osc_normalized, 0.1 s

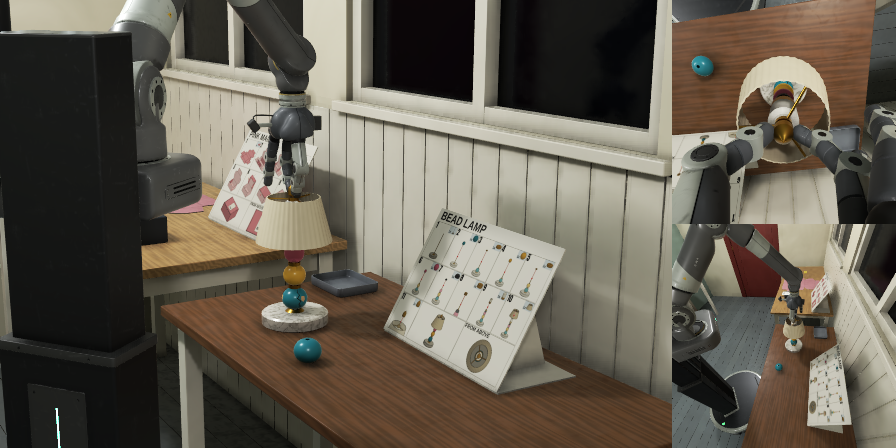R 636 -36 321, 0 0 -100, 73 68 0, 19, tips 0 -23 176, 30 98 176, 0 20 179, -30 95 176. Base. Camera -1378 -999 749, 90 38 -23, 39 -92 0

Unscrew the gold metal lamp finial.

[0.000, 0.000, 0.000, 0.000, -0.001, 0.334, 0.95, 0.000, 0.000, 0.000, 0.000, 0.000, 0.000, 0.000, 0.000, 0.000, 0.000, 0.000, 0.000, 0.000, 0.000, 0.000]
